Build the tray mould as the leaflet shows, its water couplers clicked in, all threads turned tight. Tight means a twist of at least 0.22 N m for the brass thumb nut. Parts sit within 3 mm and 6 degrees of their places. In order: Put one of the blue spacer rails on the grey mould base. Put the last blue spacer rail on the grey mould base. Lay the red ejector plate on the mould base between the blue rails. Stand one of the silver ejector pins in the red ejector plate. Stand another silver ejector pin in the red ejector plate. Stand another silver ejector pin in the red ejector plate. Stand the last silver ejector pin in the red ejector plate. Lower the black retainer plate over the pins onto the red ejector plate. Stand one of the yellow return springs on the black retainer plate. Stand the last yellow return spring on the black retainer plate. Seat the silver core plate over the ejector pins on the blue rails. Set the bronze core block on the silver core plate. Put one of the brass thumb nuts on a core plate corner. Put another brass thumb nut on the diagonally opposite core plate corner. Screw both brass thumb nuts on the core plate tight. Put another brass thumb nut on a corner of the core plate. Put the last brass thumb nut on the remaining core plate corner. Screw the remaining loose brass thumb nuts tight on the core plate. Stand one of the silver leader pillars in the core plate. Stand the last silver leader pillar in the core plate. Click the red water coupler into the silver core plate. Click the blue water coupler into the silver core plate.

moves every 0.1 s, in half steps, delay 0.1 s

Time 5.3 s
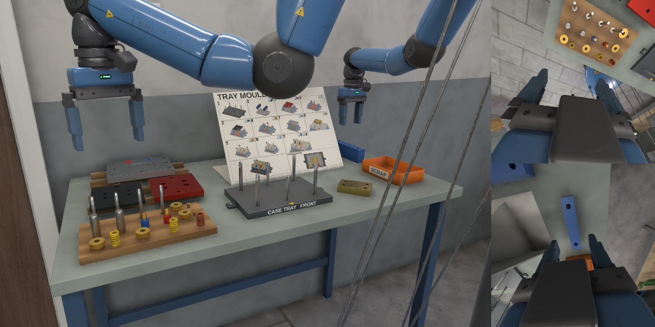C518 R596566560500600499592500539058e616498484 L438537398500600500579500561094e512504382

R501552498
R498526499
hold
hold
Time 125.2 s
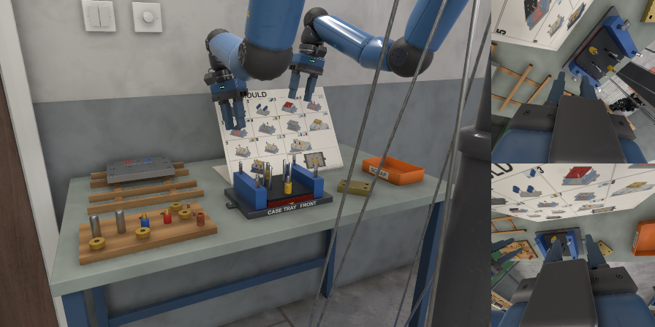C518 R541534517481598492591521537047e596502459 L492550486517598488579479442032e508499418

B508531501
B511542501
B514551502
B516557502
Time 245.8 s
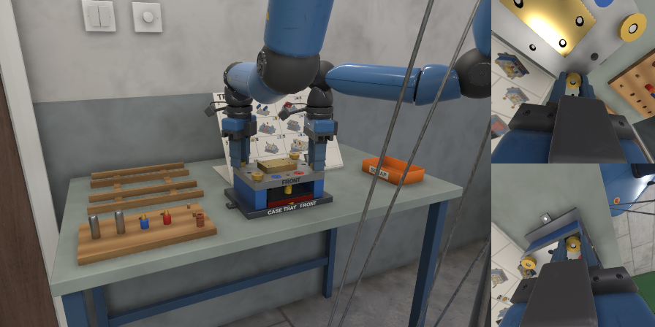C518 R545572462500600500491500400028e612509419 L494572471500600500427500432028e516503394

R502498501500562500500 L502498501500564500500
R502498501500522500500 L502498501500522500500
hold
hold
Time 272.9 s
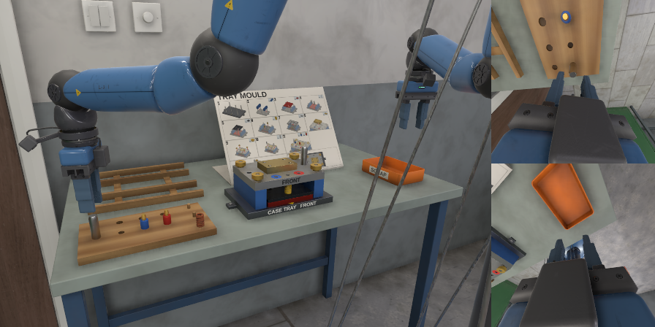C518 R619552491500600500600500502037e619509413 L419573409500600500511500401035e491502377

L500556500
L500560500
L500548500499500502473
L500528500
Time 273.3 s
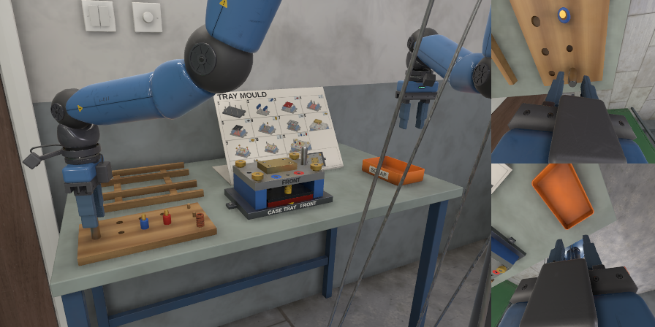C518 R619552491500600500600500502037e619509413 L419583409500600500511500401035e488500378

L500510500
hold
hold
hold
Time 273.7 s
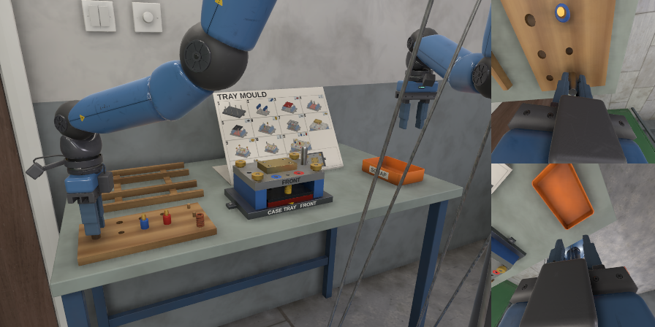C518 R619552491500600500600500502037e619509413 L419587409500600500511500401018e487500379

hold
hold
L502472501
L505444503
L523434513
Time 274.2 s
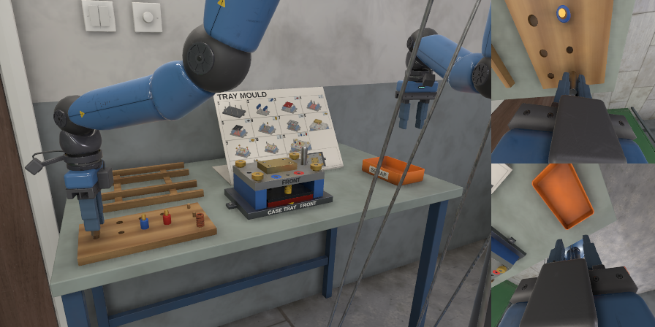C518 R619552492500600500600500502037e619509413 L419583409499600500511500401017e488500378

L543438525501502498500
L566450539501504498500
L581464548
L588476552500504500500
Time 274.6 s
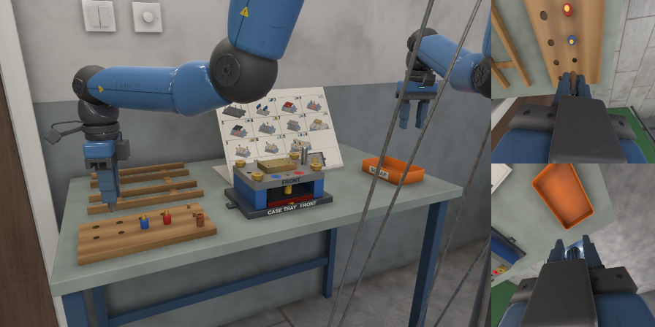C518 R619552491500600500600500502037e619509413 L430571416500600500509500400017e498504377

L590484553
L590486553501504498500
L589488554501504498500
L589488554501504498500
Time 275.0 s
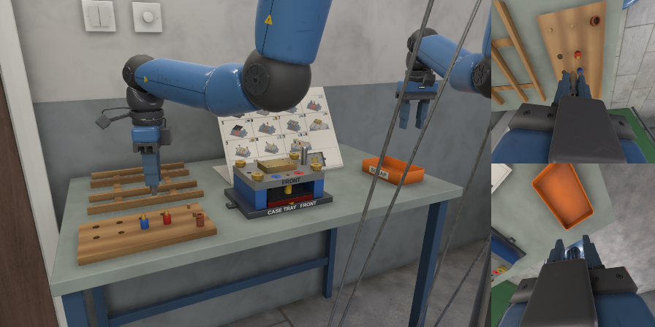C518 R619552491500600500600500502037e619509413 L452567429499600500506500400017e511508375

L591488555501504498500
L589488554501504498500
L589488554500504500500
L590488553500504500500
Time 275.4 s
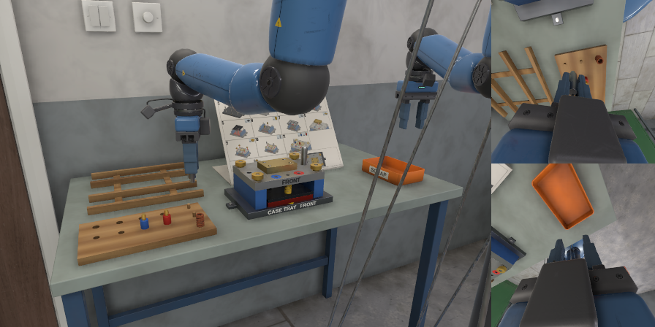C518 R619552491500600500600500502037e619509413 L472564441499600500503500400017e517508374

L589488554501504498500
L589488554501504498500
L587490554
L576494546501502498500
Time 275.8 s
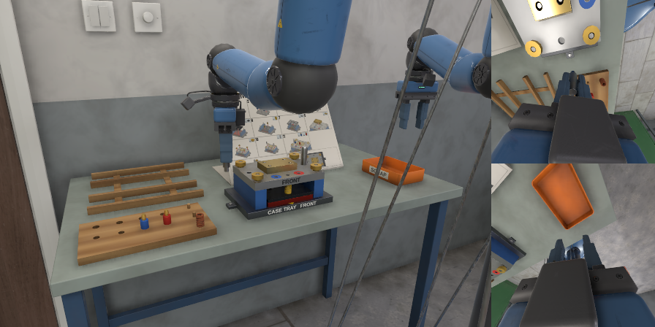C518 R619552491500600500600500502037e619509413 L489562451499600500501500400017e519508376

L560498536501504498500
L537506525
L519514511
L507510503
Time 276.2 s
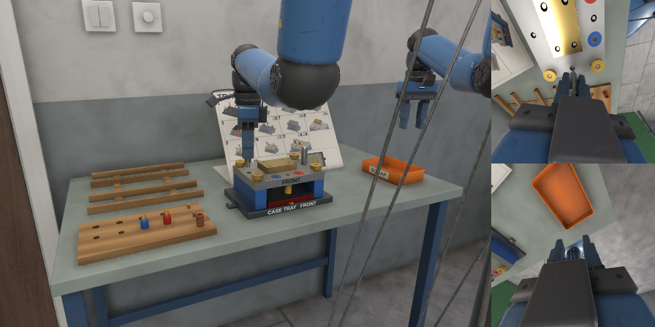C518 R619552492500600500600500502037e619509413 L500562457500600500499500400017e520508380

L502504501500500500500
hold
L498498499
L498498499
L500504500
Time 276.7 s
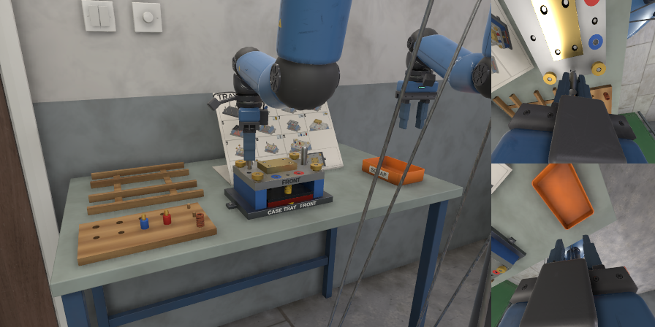C518 R619552491500600500600500502037e619509413 L501563458500600500499500400017e520508380

L500510500
L498514499
L498514499
L500518500
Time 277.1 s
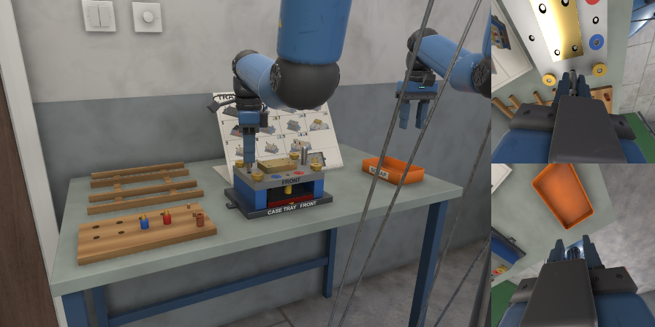C518 R619552491500600500600500502037e619509413 L500566458500600500499500400017e520508380

L500520500
L500512500
hold
hold
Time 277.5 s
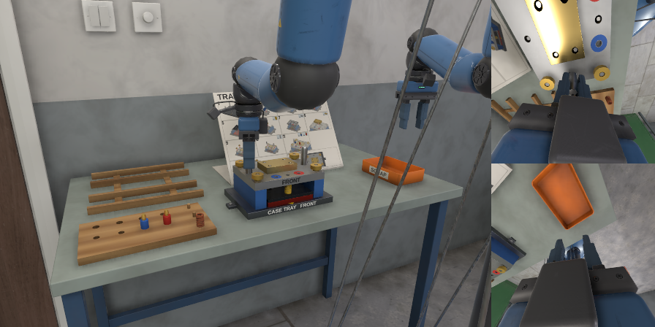C518 R619552491500600500600500502037e619509413 L500569458500600500499500400017e520508380

L500498500500500500515
hold
hold
hold
hold
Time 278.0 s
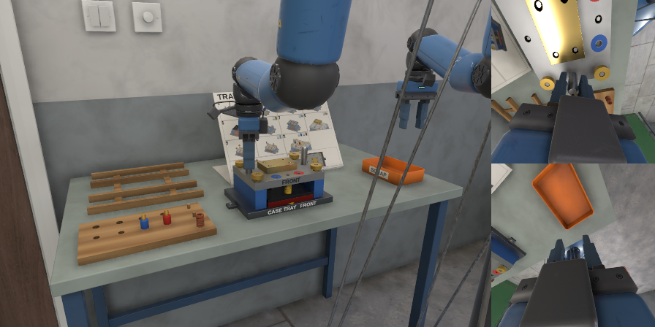C518 R619552492500600500600500502037e619509413 L500569458500600500499500400032e520508380

hold
hold
L500472500
L499448497
L495446496
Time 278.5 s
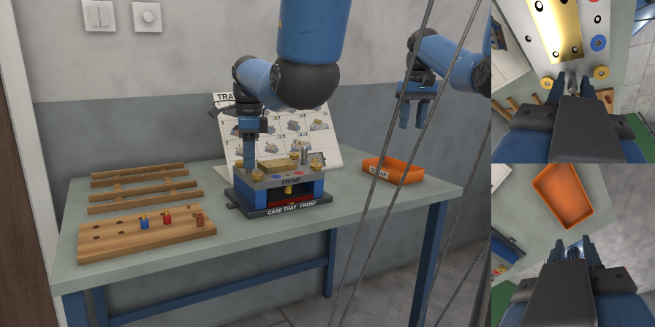C518 R619552491500600500600500502037e619509413 L500567458500600500499500400032e520508380

L486456489500500500494
L462466473500498500500
L440476455498496499500
L426484446498496499500
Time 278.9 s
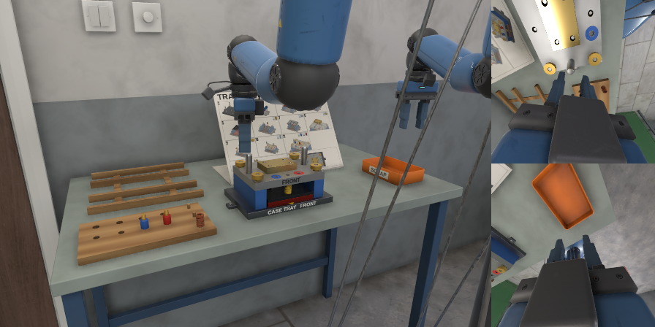C518 R619552492500600500600500502037e619509413 L496556455500600501499501400032e520508379

L419492443500496500500
L418496440499496502500
L418500440499496502500
L417504442499496502500
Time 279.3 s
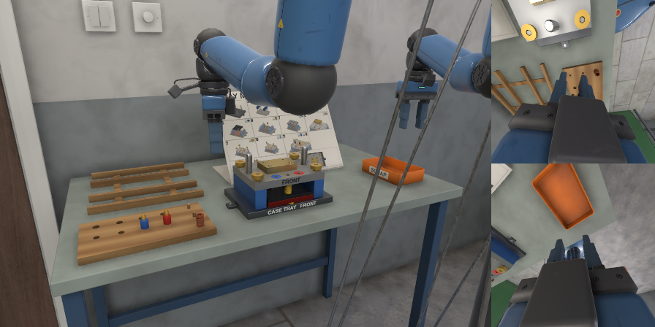C518 R619552491500600500600500502037e619509413 L479554442501600500503500400026e518508374

L419512443499496502500
L423528447499496502500
L431544451
L447560463500498500500
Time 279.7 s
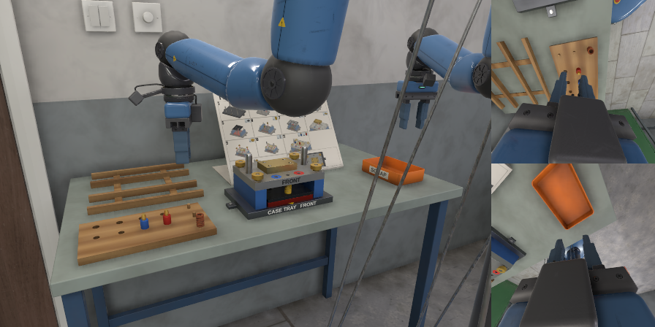C518 R619552491500600500600500502037e619509413 L460559429500600500506500400026e515508372

L467570477
L485562490
L495546497
L500524500
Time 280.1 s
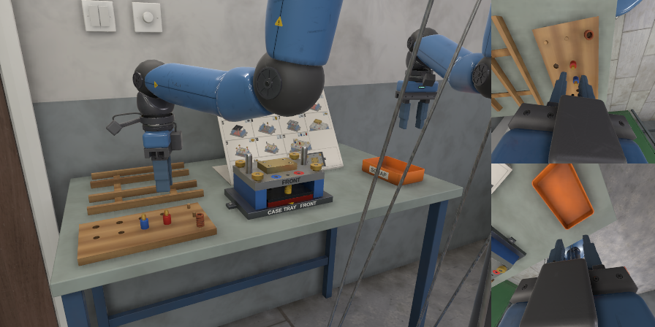C518 R619552491500600500600500502037e619509413 L453571424501600500507500400026e513508372

hold
hold
hold
L501526498
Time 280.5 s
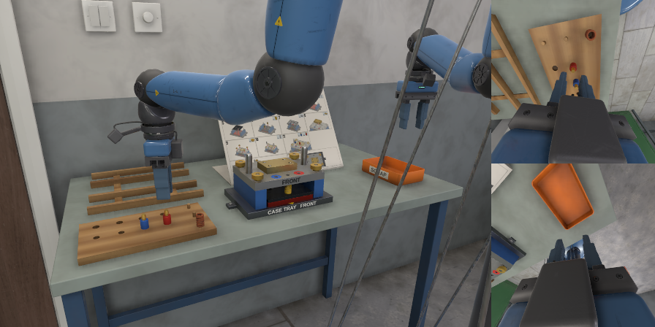C518 R619552491500600500600500502037e619509413 L453574424500600500507500400026e513508372

L501550498499500502500
L500552500
L499540502500500500474
L500522500
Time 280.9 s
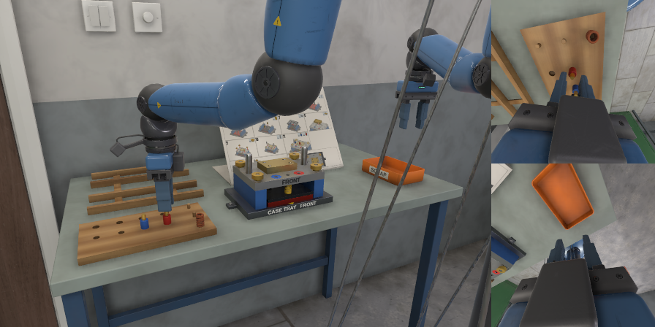C518 R619552491500600500600500502037e619509413 L453582424500600500507500400026e513508373

L500508500
hold
hold
hold
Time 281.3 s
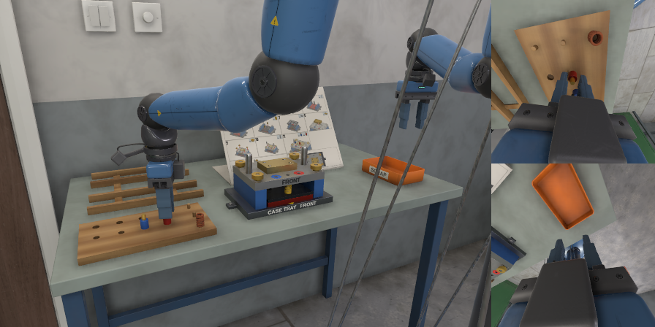C518 R619552491500600500600500502037e619509413 L453586424500600500507500400016e512508373

hold
hold
hold
L500470500
L502436501
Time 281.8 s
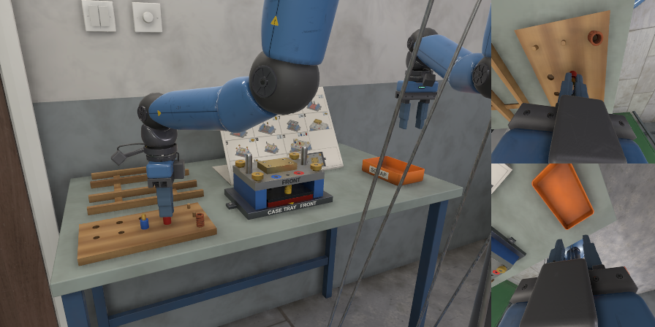C518 R619552492500600500600500502037e619509413 L453586424500600500507500400008e512508373

L508414502
L520406505500498500500
L536408513
L552416521
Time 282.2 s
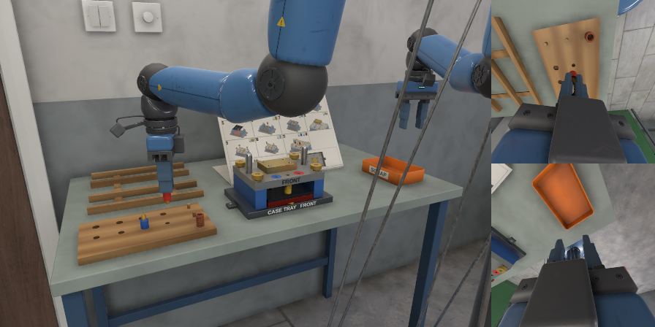C518 R619552491500600500600500502037e619509413 L455569425499600500507500400008e515508371

L568436529499498497500
L584458534499496497500
L593478538500496500500
L597492538500496500500
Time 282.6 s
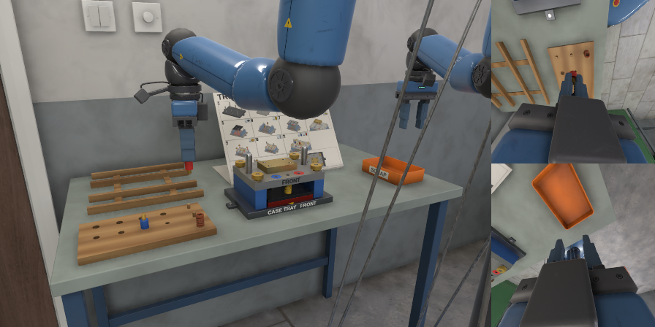C518 R619552491500600500600500502037e619509413 L472554432499600500509500400008e520509369

L597498538501496498500
L597500538501496498500
L597502538499496497500
L596500540499496497500
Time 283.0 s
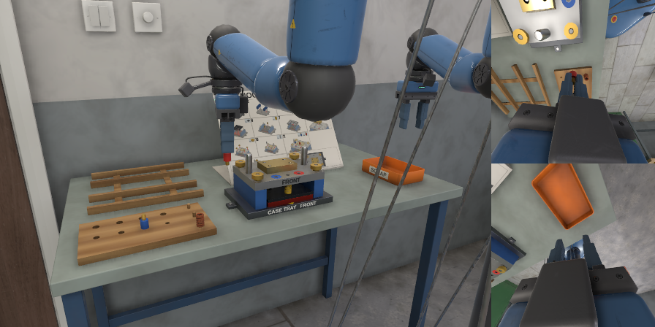C518 R619552491500600500600500502037e619509413 L491553439499600500512500401008e523509367

L596500540501496498500
L596502540501496498500
L597506538501496498500
L594510539501496498500
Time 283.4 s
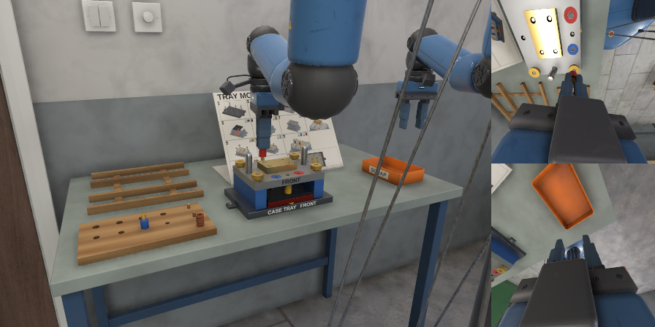C518 R619552491500600500600500502037e619509413 L514553449499600500515500401008e524509371

L587520536
L574530531500498500500
L547536518500498500500
L521536508501498498500
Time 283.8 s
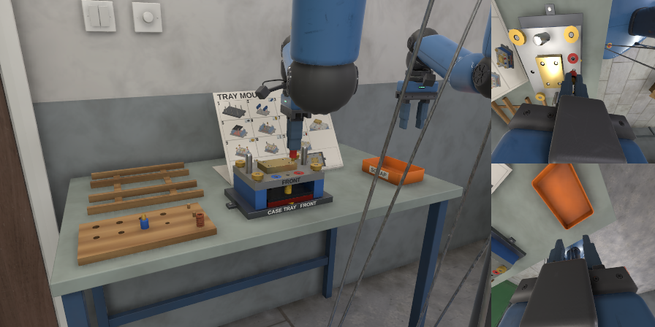C518 R619552491500600500600500502037e619509413 L530557455499600500517500401008e526508376

L505524503
hold
hold
hold
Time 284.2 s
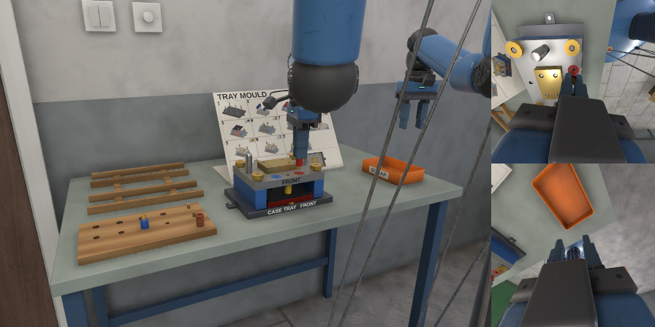C518 R619552491500600500600500502037e619509413 L533563456500600500518500402008e526508377

L501504498
L499512497
L499516497
L500516500
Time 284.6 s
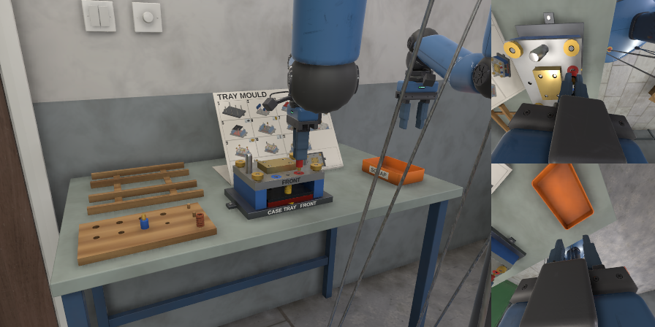C518 R619552492500600500600500502037e619509413 L533564456500600500518500402008e526508376

L500510500
hold
hold
L500508500
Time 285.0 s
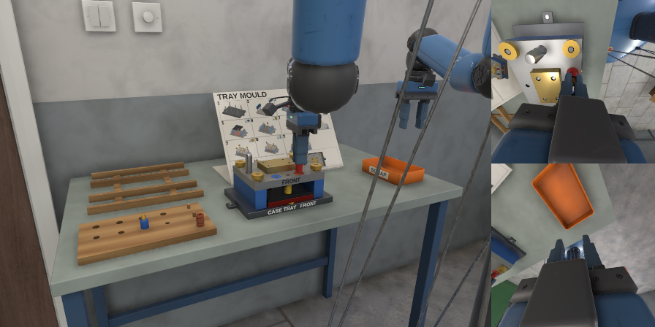C518 R619552491500600500600500502037e619509413 L533566456500600500518500402008e526508376

L500516500
L500518500
L499520497
L499528497
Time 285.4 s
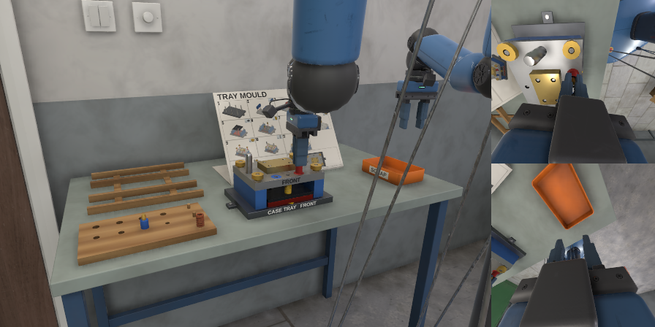C518 R619552491500600500600500502037e619509413 L533567456500600500518500402008e526508377

L499534497
hold
L499528497
L499516497
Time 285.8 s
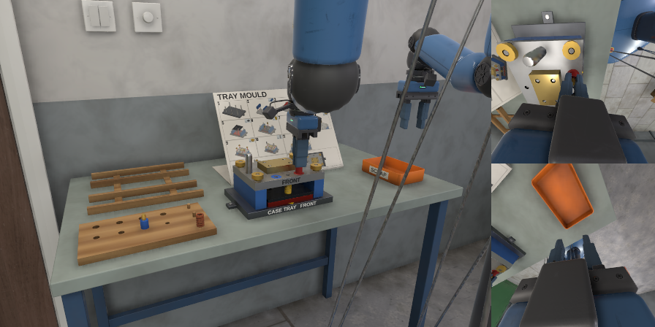C518 R619552491500600500600500502037e619509413 L533568456500600501518501402009e526508377

L499506497
L499502497
hold
hold
